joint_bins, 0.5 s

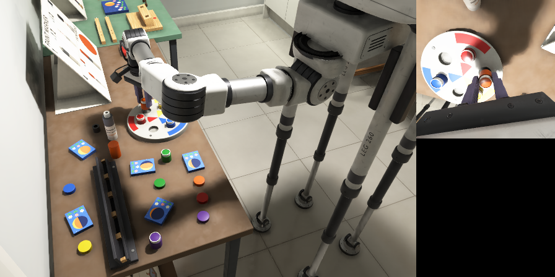R joints 2 100 95 101 82 83 56, 554 -404 817, 0 0 -100, 38 -93 0, 29. Torso joints 543. Base. Camera 870 481 1534, -39 -60 -70, -84 54 1

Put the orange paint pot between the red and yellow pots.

128 124 133 129 133 123 127 47 128 128 128 128
